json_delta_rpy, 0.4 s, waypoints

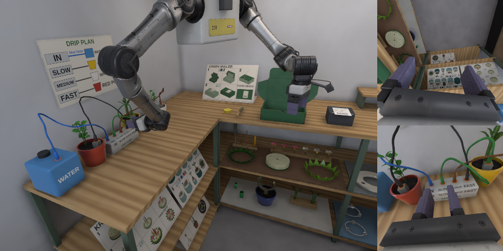R -116 -452 156, -93 -32 -20, -32 95 0, 30. L 478 -10 221, 0 0 -100, 0 -100 0, 94. Camera 755 -914 551, -66 63 -41, 71 70 -6

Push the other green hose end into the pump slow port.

{"right": {"position": {"x": 14.1, "y": 4.9, "z": 16.1}, "rotation": {"roll": 0.1, "pitch": -1.2, "yaw": -0.1}}, "left": {"position": {"x": -0.4, "y": 0.4, "z": 0.0}, "rotation": {"roll": 0.0, "pitch": 0.0, "yaw": 0.1}}}
